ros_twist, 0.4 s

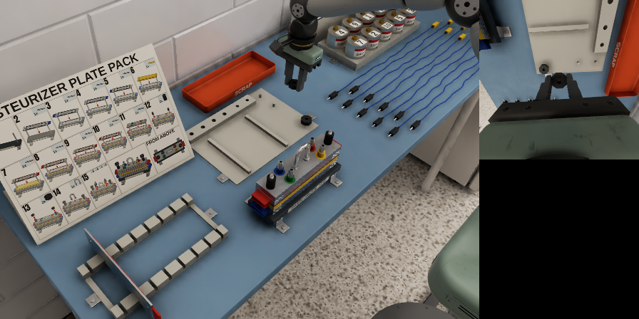R 665 24 984, -1 0 -100, 100 3 -1, 29. Base. Camera 95 825 1724, 47 -50 -73, -70 -71 4

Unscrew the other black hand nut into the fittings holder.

twist: {linear: {x: 0.019, y: -0.033, z: -0.190}, angular: {x: 0.01, y: -0.01, z: -0.08}}
gripper: {position: 0.000}
cmd_vel: {linear: {x: 0.000, y: 0.000}, angular: {z: 0.000}}
